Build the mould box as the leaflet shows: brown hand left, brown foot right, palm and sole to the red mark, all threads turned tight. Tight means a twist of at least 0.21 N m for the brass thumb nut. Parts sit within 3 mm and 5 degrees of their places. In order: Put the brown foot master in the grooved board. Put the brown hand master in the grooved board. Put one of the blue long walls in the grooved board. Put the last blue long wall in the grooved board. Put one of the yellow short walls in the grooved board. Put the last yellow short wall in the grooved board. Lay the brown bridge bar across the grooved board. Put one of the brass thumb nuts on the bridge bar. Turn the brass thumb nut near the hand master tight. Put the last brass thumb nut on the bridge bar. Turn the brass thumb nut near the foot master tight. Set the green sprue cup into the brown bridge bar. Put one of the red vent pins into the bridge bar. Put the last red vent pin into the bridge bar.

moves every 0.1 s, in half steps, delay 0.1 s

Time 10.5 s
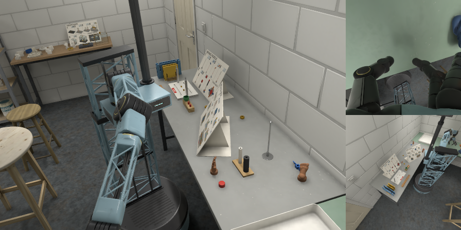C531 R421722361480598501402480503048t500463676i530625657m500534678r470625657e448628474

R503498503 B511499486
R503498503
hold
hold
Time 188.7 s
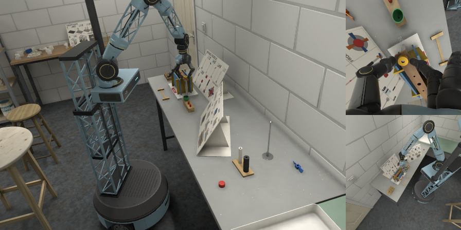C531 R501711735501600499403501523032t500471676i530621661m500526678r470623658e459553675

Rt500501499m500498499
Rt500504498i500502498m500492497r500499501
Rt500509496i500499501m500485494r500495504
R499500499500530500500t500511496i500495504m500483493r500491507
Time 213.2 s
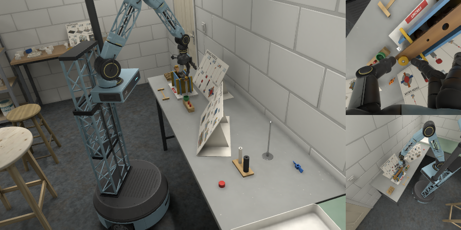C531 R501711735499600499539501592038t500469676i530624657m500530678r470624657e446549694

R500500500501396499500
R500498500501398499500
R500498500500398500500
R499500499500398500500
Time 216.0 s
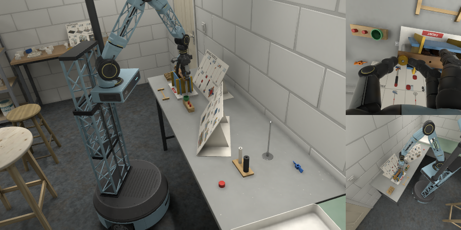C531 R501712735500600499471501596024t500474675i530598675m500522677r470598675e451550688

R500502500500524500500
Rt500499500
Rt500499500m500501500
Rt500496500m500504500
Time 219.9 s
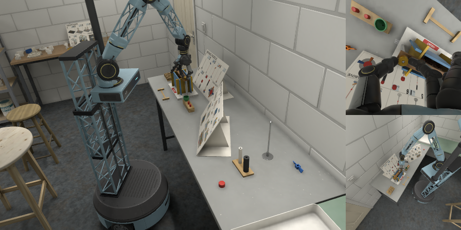C531 R501712735498600502434498575024t500475675i530620661m500522677r470621661e456551681

Ri500492506r500492506
R501498499500502500500i500492506r500493505
R500498500500510500500t500518493i500492505r500497502
R500500500500518500500i500492505
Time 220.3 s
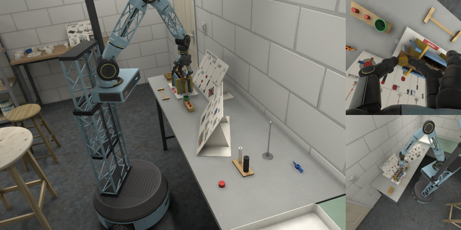C531 R501712735498600502436497576023t500476675i530611668m500522677r470607671e456551681

R500500500500524500500i500492505
R500498497500530500500i500492505
R500498497500534500500i500493504
R500500500500534500500
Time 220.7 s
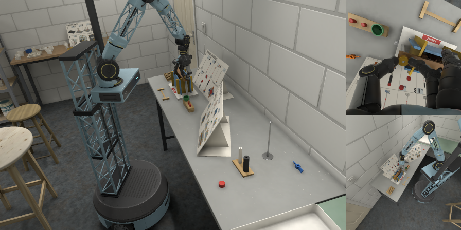C531 R501712735499600502452497588023t500476675i530601674m500522677r470605672e454550683

R501500499500532500500
R501500499500530500500
R499500499500530500500
R499500499500530500500
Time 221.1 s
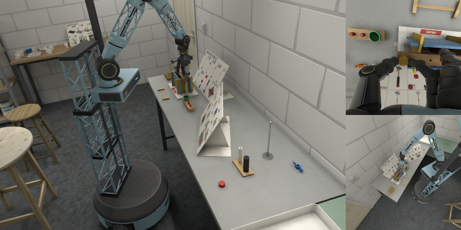C531 R501712735499600503474497596023t500476675i530598675m500522677r470605672e452550685

R499500499500522500500
R499500499500514500500
R500500497500512500500
R501500499500512500500
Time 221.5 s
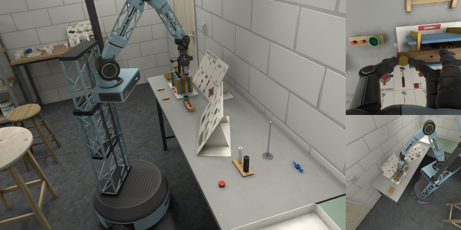C531 R501712735500600503487497599023t500476675i530598675m500522677r470605672e451549687

R500500500500498500500
hold
hold
hold
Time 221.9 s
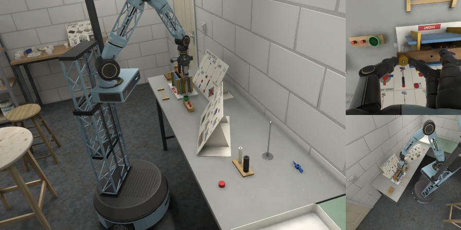C531 R501712735500600503487497599023t500476675i530598675m500522677r470605672e451549687

hold
R499500499500516500500
R499500499500532500500
R499500499500536500500
R500500500500536500500
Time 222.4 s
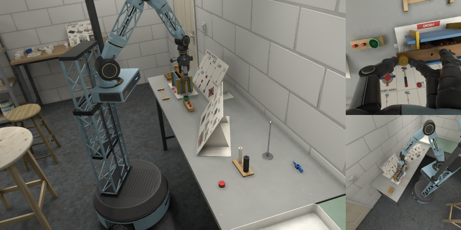C531 R501712735500600503498497600023t500476675i530598675m500522677r470605672e450549688

R503500500500534500500
R504500499500532500500
R506500497500528500500
R504500499499524499500
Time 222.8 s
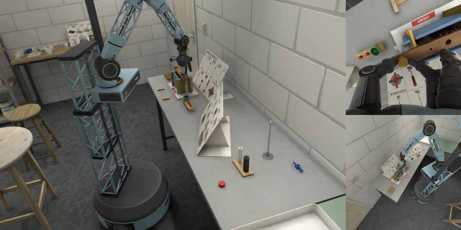C531 R500712735500600503522497597023t500476675i530598675m500522677r470605672e448549691

hold
R501500499500504500500
hold
hold
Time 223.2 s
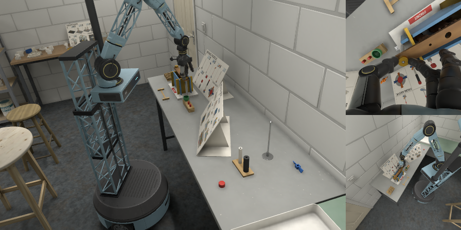C531 R501712735501600503532497595023t500476675i530598675m500522677r470605672e447549692

R501498499t500509497m500485495r500501499
Rt500501500m500499500r500501500
R501498499t500499500m500501500
R501498499r500502499
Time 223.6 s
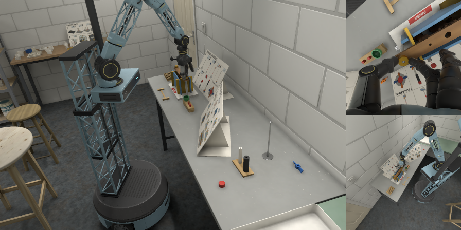C531 R501712735501600503532497595025t500475675i530598675m500523678r470604673e447549692

Rt500499499m500500499
Rt500499500i500502499m500500499r500501500
Rt500495500i500503498m500504500r500502499
Rt500492501i500514491m500508500r500510493
Ri500516490r500511492
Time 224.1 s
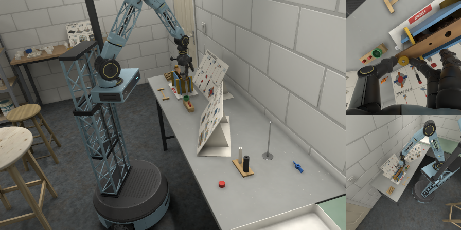C531 R501712735501600503532497595031t500472675i530600674m500526678r470607671e447548692

Rt500496500i500516489m500504500r500507495
R500496500t500498500i500513490r500509492
R500474500t500495500i500510492m500503500r500509492
R499452499500502500500t500493500m500507500r500509492
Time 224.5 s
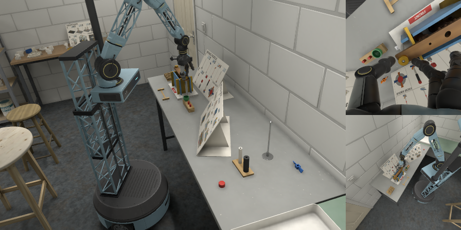C531 R501711735501600503532497595042t500466675i530619661m500532678r470616664e447548692

R497450491500508500500m500506500
R499464484500514500500r500507494
R500480475499522501500i500501499r500503497
R498490463499532501500r500505496
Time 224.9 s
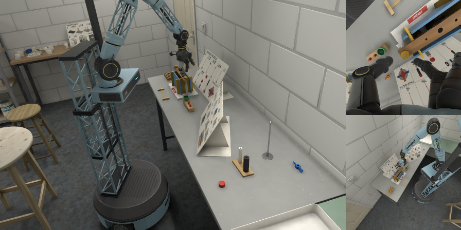C531 R501702733501600503540497592054t500460676i530624657m500538678r470621660e441543688

R495502446499550501500r500504496
R494514433499562504500
R495528432499562504500r500505496
R496536439499554501500r500503497
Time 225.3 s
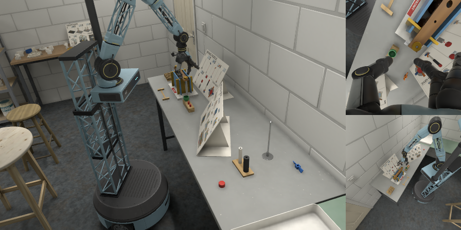C531 R500703721500600502572499569055t500460676i530625657m500538678r470621660e438542686

R496532456497538500500r500503497
R497526472497526500500
R497534472499526501500
R496550465500530500500
